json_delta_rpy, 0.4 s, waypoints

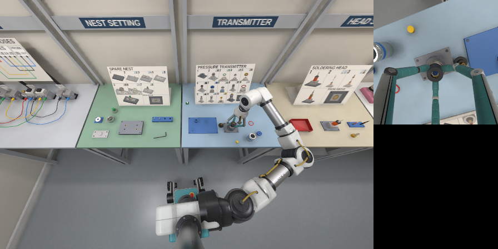R 518 -390 923, 0 0 -100, 82 57 0, 31, tips 0 -22 199, 17 10 199, -20 11 199. Base. Camera 130 -17 1775, 44 -5 -89, -11 -99 -1

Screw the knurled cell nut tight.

{"arm": {"position": {"x": 0.7, "y": -0.5, "z": -0.2}, "rotation": {"roll": 0.1, "pitch": -0.1, "yaw": 4.7}, "grip": 0.19, "thumb": {"thumb_x": 0.0, "thumb_y": -1.7, "thumb_z": 0.1}, "index": {"index_x": 1.5, "index_y": 1.1, "index_z": 0.4}, "middle": {"middle_x": -1.3, "middle_y": 0.8, "middle_z": 0.3}}, "base": {"forward": 0.0, "left": -0.1, "turn_left": 0.0}}
